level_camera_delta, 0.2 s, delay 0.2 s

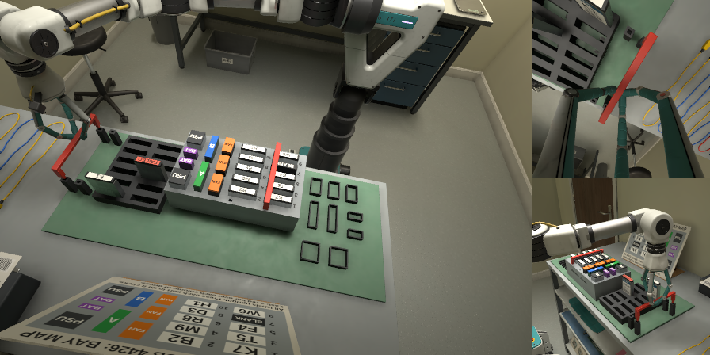R -446 601 498, 0 100 0, -98 0 18, 7, tips 0 -15 198, 5 5 197, -4 5 196. Base. Camera 1538, 8 83 55, 100 -10 0

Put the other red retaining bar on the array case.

R544421494500500500519t500528488i482478487m518478488 B500500500
